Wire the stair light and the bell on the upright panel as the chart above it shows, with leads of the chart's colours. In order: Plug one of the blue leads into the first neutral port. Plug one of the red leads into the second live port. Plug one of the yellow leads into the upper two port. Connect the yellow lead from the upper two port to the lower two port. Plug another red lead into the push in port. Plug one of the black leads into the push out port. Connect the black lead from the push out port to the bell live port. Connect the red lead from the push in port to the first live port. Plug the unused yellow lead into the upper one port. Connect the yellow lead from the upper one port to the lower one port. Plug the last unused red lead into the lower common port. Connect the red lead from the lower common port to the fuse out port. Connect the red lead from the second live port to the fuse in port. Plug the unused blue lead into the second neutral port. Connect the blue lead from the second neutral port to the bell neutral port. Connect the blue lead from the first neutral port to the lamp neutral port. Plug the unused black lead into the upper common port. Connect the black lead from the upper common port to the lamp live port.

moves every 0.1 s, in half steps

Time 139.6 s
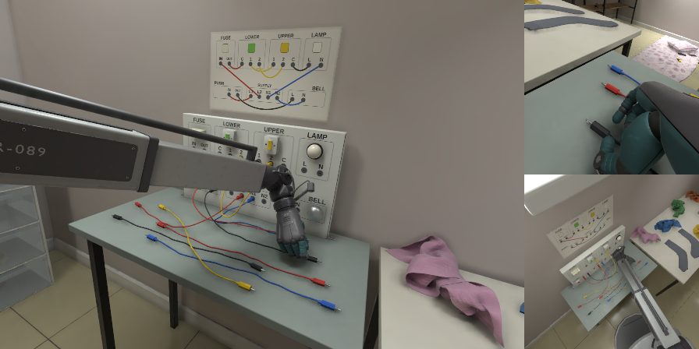C517 R538598393548588501487509401008t518529604i518567605m506536587r491531579l482532570e497548403

R520524496
R512520497
R506516498
R502514499
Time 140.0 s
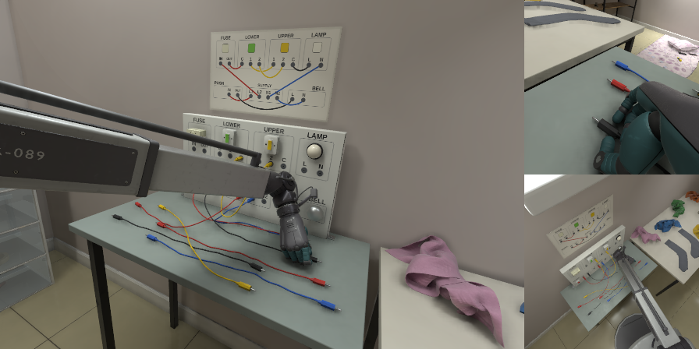C517 R540602392548588501487509401008t518529604i518566604m506536587r491531579l482532570e499551403

R502514501t500502500i500499500
R502514501t499505500i500496501
R501512504502500499500t500505500
R501512504i500497502
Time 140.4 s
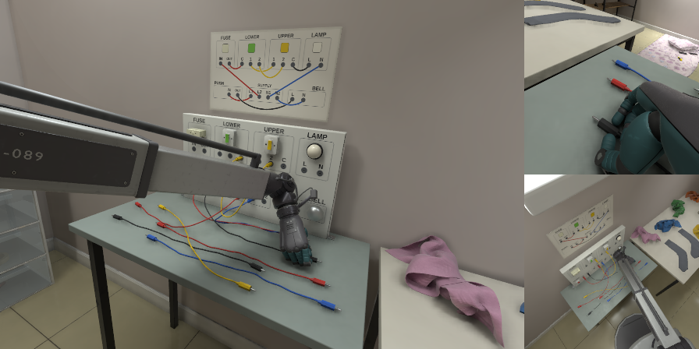C517 R540602392548588502487509401001t518533604i519561603m506536587r491531579l482532570e499552402

Rt500502500i500497501
Rt499502500i500497501
Rt499499499i500501501r500500499
Rt499502498i500499500m500499497r500499497l500499499
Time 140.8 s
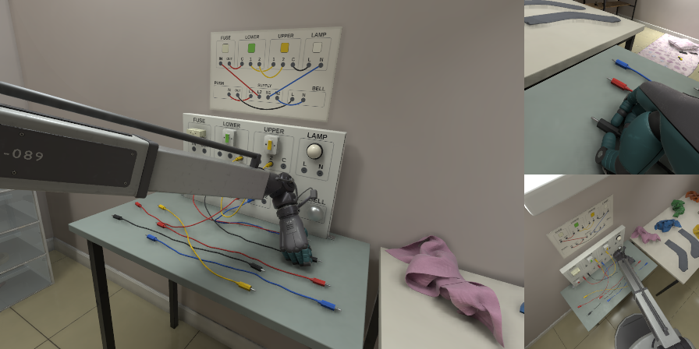C517 R540603392548588502487509401000t518533604i519558602m506536587r491531579l482532570e499552402

Rt500505497i501496499m500498496r500499496l501499496
Rt500507497i500495498m500498496
Rt501507498i501493498m500498496r501499496l502500496
Rt500507497m500498496r501499496l502500496
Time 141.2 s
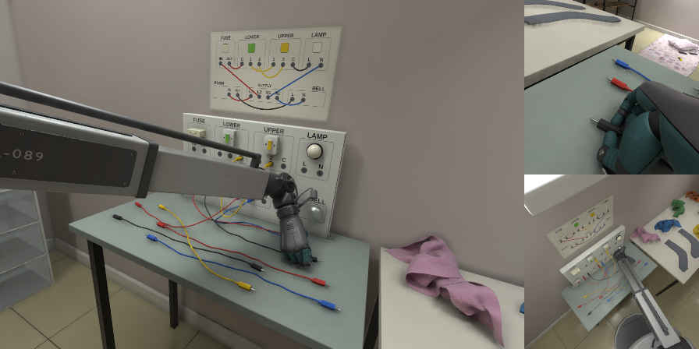C517 R540603392548588502487509401000t518536603i519558602m506534582r491530575l483531565e499552402

Rm500498496r500499496
Ri501493497m500499496r500499496l501499496
R502504501m500499496r500499496l500499496
R502498501m500499496r500499496l500499496
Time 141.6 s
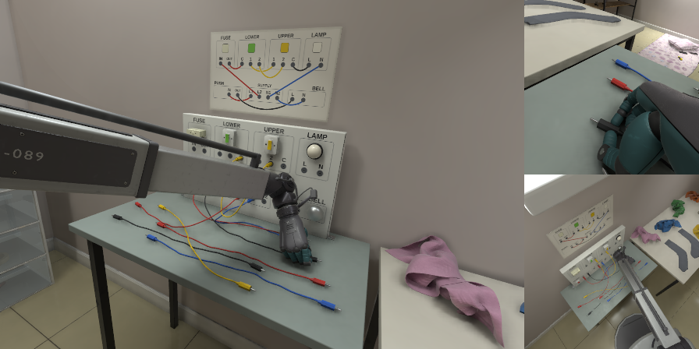C517 R540602392548588502487509401000t518536604i519558603m506532577r492529571l484531560e499552402

R502490501m500499496r500499496
R502484499t500504498i501493497m500499496r500499496l500500498
R498478501501496502500t501501499i501495498r500500496
R497474503501490502500i501496498m500501498l500501500
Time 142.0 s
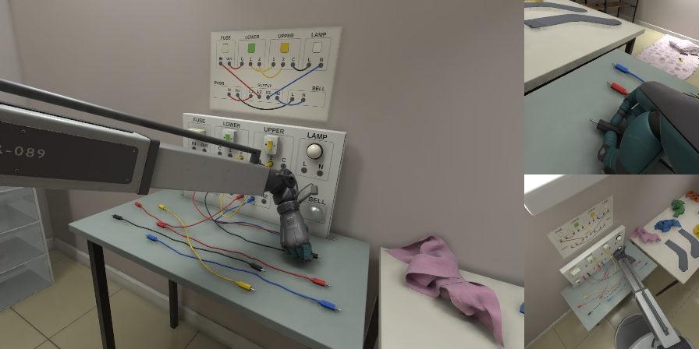C517 R540599393547588503489510401000t518536604i519559604m507531573r492528567l484530557e499549402

R494470508502484501500l500501502
R491468513507478502500m500502500r500501498
R486466516509472504500t500501499i501495497m500501501
R481464520509468504500
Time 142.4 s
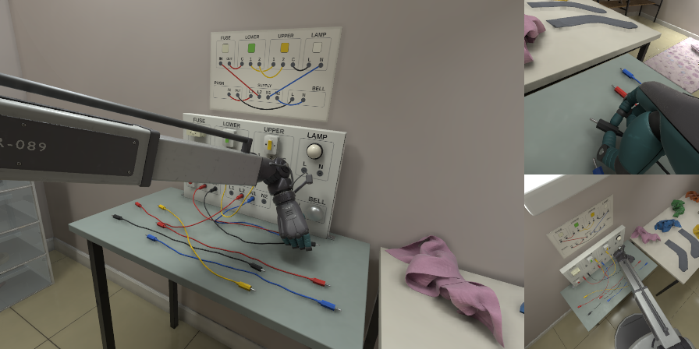C517 R537591396544589516507514401000t518536604i519559604m507533573r492529566l483531558e494542399

R478466525509464504500
R477472527508464506500
R477476527510466505500
R475478530509466504500
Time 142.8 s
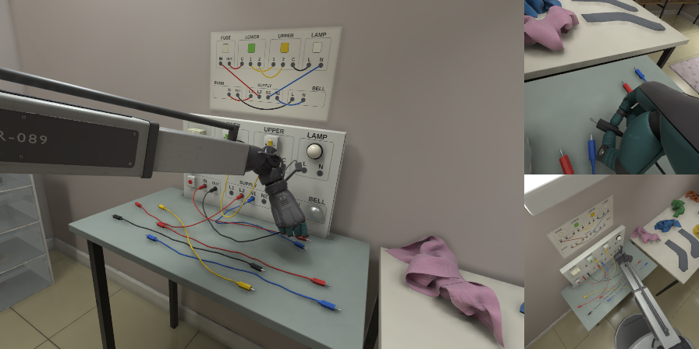C517 R531585403534588532532521408000t518535604i519559604m507533573r492529566l483531558e486534394

R475482530509464504500r500500499l501500502
R476488532510464505500
R476492532510464505500
R476494534510464505500l500500501
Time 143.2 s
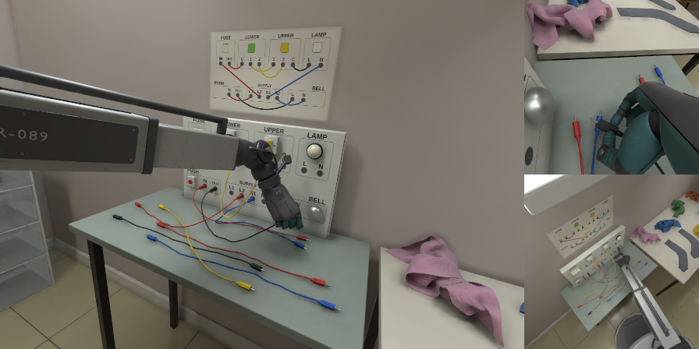C517 R525583410521587545554528421000t518535604i519559604m507533573r492529567l483531559e480530391

R478496533509466504500t500502498i501495497r499500498
R478500533509466504500
R481504535510466505500i501494496m500500499r500500497l501500500
R483506536510464505500t500503498i501493496m500500498r500500497l501500499
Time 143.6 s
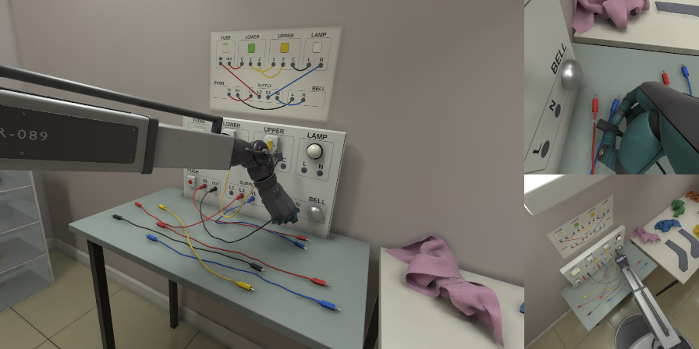C517 R519583419505584554572535440000t518535604i520558603m507533573r492529566l483531558e478529388

R488508537510466505500t500504498
R491508534510468505500t500505497i501492496m500500498
R494508531509472504500t500506496i501492495r500500498
R499508525507478502500
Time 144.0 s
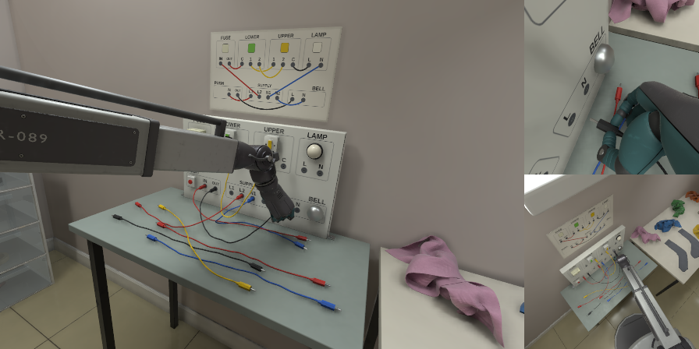C517 R517584426489580559582540460000t518536604i519558603m507533571r492529565l483531557e480531388

R504506520505484503500t500505497i501493496m500500499
R507502517503490503500t500502499i501496498
Rt500501499m500500501
Rm500500502r499501499l501500502
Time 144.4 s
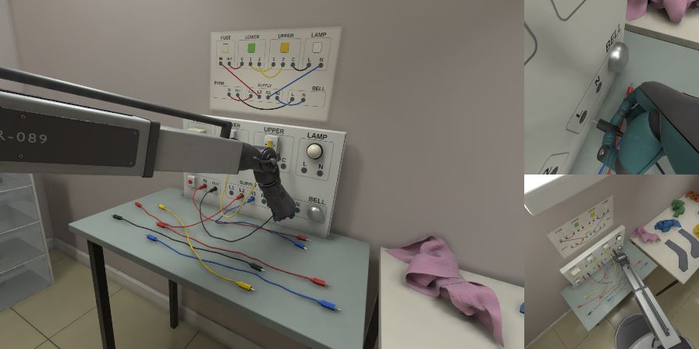C517 R517585429484579559584542466000t518535605i519558603m507533571r492529565l483531557e482532389

Rm500500503r499501500
Rl500500503
R502502501
R504502505498498501500
R505500509496494501500
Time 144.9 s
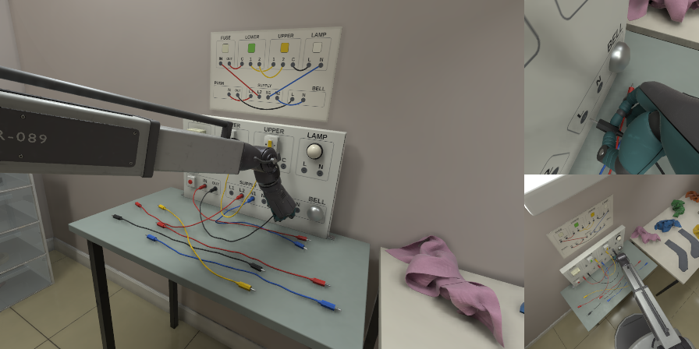C517 R517585430484580558584542466000t518535605i519558603m507533573r492530566l482531559e483532389

R505498509496496501500
R505500509
R505500509
R506500507
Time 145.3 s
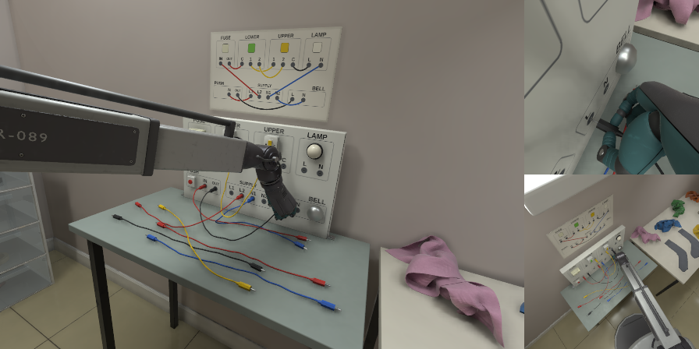C517 R518585432483580557584542467000t518535605i519558603m507533573r492530566l482531559e484531392

hold
hold
hold
R501500502t501504498i501494496m500500501r500500499
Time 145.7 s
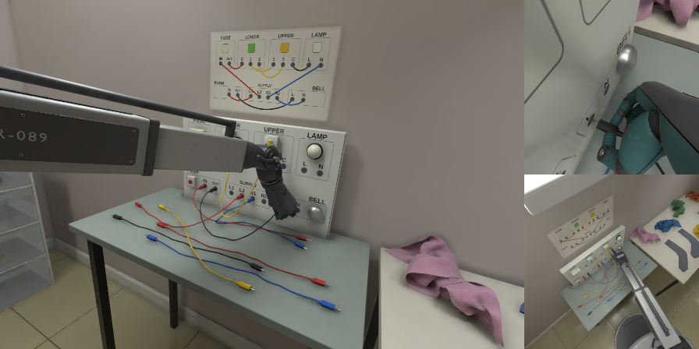C517 R518585432483580557584542467000t518535604i519558603m507533573r492530566l482531559e485531392

R503498503t501506497i501492495m500500499r500500498l501500500
R505498509m500500498r500500497
R508500512t501508495i502491494l501500499
Rt502510494i502489493m500500498
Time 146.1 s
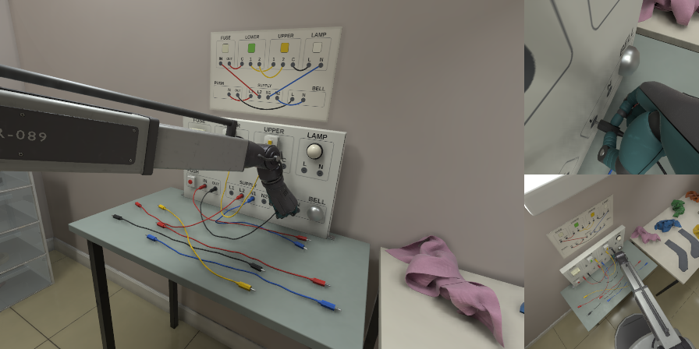C517 R519585433483580557584542467000t517536604i519557602m507533571r492529565l483531558e485531393

R504502507t503512494i503488493
Rt503513493i502487492l501500500
Rt503515491i502486490r500500498
Rt503516490i503486490
